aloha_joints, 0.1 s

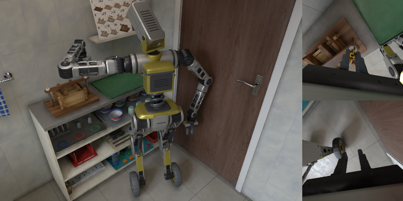R joints 16 45 -112 70 0 -23 106, 81 -330 466, 0 0 -100, 0 -100 0, 30. L joints 70 98 -57 118 98 -99 -4, 305 433 1026, 1 0 -100, -43 -90 0, 16. Torso joints 411. Base. Camera -1228 371 1743, 81 -22 -55, -27 -96 0
[1.218, 1.707, -1.003, 2.058, 1.713, -1.732, -0.071, 0.14, 0.282, 0.784, -1.958, 1.218, -0.001, -0.396, 1.843, 0.27, 0.411, 0.000, 0.000, 0.000]

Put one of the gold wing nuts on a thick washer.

[1.216, 1.705, -1.004, 2.062, 1.716, -1.737, -0.065, 0.00, 0.281, 0.784, -1.957, 1.217, -0.003, -0.396, 1.844, 0.27, 0.411, 0.000, 0.000, 0.000]
